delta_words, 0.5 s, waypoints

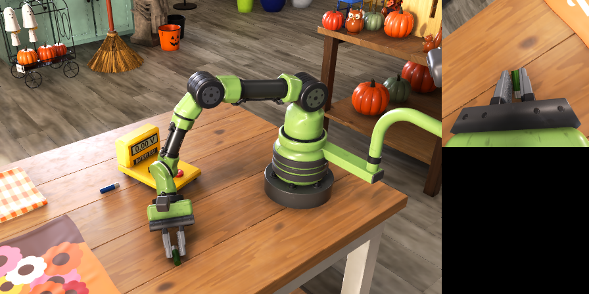R -101 714 770, 16 73 -67, -97 1 -23, 17. Camera 737, 0 51 86, 100 1 0

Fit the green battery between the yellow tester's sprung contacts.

R up 13 away 3 tipleft 1 close 17
